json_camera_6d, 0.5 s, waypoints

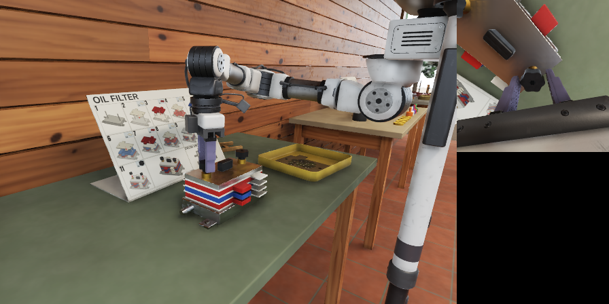R -50 26 667, -2 96 29, 36 27 -89, 43. Base. Camera 346, 2 -96 -29
{"arm": {"position": [-0.050, 0.026, 0.667], "rotation": [0.932, -0.090, 0.352, 0.363, 0.271, -0.891], "gripper": 0.043}, "base": [0.000, 0.000, 0.000]}

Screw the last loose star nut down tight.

{"arm": {"position": [-0.051, 0.026, 0.667], "rotation": [0.779, -0.160, 0.606, 0.626, 0.234, -0.744], "gripper": 0.025}, "base": [0.000, 0.000, 0.000]}
